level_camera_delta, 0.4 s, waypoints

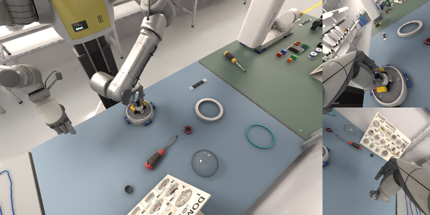R -388 562 322, 0 100 1, 59 0 -81, 22, tips 14 24 134, 16 77 135, 7 47 80, -11 43 71. L -140 610 477, -1 100 0, -59 0 -81, 12, tips 16 -36 134, 26 -64 136, 7 -63 135, -11 -46 60. Base. Camera 705, -3 81 59, 100 4 0

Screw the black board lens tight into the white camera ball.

R500500500500500500501t500500500i500500500m500500500r500500500 L501500501500602500488t500484495i498509497m500506497r500501500
